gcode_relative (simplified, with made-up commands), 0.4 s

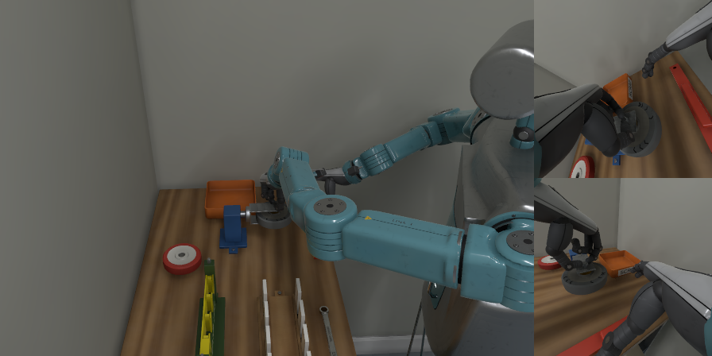R 470 -220 960, 32 50 -80, 87 -48 5, 96, tips 15 -36 107, 21 130 107, 4 130 108. L 552 -147 986, 0 0 -100, -73 69 0, 1, tips 18 -34 106, 18 -58 108, 7 -44 64. Base. Camera 246 848 1745, 26 -80 -54, -95 -31 0

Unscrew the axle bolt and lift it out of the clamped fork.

T2 G91 G1 X-0.4 Y0.0 Z-0.7 A0.0 B0.0 C0.0 S0.0
T2 M100 (thumb) 0.5 -1.0 -0.9
T2 M100 (index) -0.1 1.2 -0.6
T2 M100 (middle) 0.0 -1.0 -1.5
